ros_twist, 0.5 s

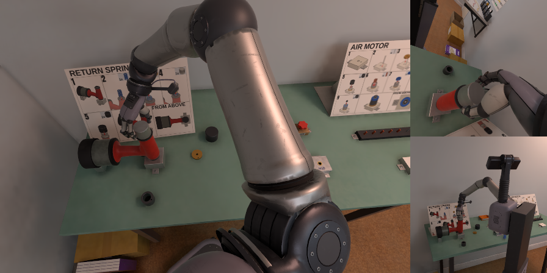R 508 -103 220, 0 0 -100, -30 95 0, 54, tips 13 5 104, 20 73 105, 5 72 105, -9 34 55. Base. Head -37 57. Camera 108 -44 714, 44 -33 -84, -60 -80 0

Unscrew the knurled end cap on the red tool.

twist: {linear: {x: 0.000, y: 0.000, z: 0.000}, angular: {x: 0.00, y: -0.01, z: -2.07}}
gripper: {position: 0.054}
thumb: {thumb_x: 0.000, thumb_y: 0.002, thumb_z: 0.000}
index: {index_x: 0.000, index_y: 0.000, index_z: 0.000}
middle: {middle_x: 0.000, middle_y: 0.000, middle_z: 0.000}
ring: {ring_x: 0.000, ring_y: 0.000, ring_z: 0.000}
cmd_vel: {linear: {x: 0.000, y: 0.000}, angular: {z: 0.000}}
head: {pan: 0.00, tilt: 0.00}
